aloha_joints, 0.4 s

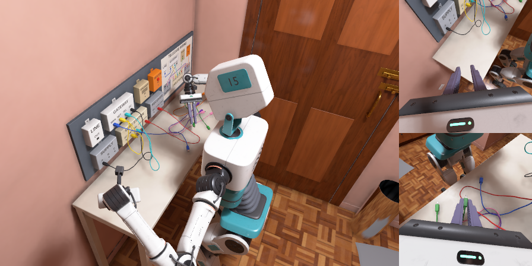R joints 106 63 -111 86 -45 97 -108, 381 -295 75, -42 49 -77, 77 64 -1, 12. L joints 137 103 -93 109 -61 104 -30, 330 419 234, 38 -45 -81, -77 -64 0, 31. Torso joints 247. Base. Camera -147 877 1117, 29 -70 -66, -90 -43 6
[2.397, 1.796, -1.630, 1.903, -1.066, 1.817, -0.516, 0.24, 1.842, 1.102, -1.942, 1.499, -0.786, 1.694, -1.893, 0.09, 0.247, 0.000, 0.000, 0.000]

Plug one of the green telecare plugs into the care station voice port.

[2.397, 1.796, -1.630, 1.904, -1.067, 1.817, -0.516, 0.24, 1.875, 1.218, -1.919, 1.681, -0.772, 1.482, -1.566, 0.00, 0.247, 0.000, 0.000, 0.000]
